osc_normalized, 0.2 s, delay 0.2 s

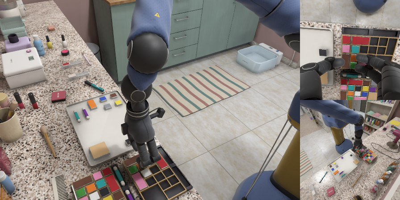R 663 -426 53, -1 0 -100, 24 97 -1, 26, tips 0 -25 159, 15 24 161, -15 23 160. Base. Camera 967 -55 667, -53 -56 -64, -73 68 0

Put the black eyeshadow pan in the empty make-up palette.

[-0.063, -0.175, -0.038, 0.000, 0.000, 0.000, 0.65, 0.000, 0.000, 0.000, 0.000, 0.000, 0.000, 0.000, 0.000, 0.000, 0.000, 0.000, 0.000]
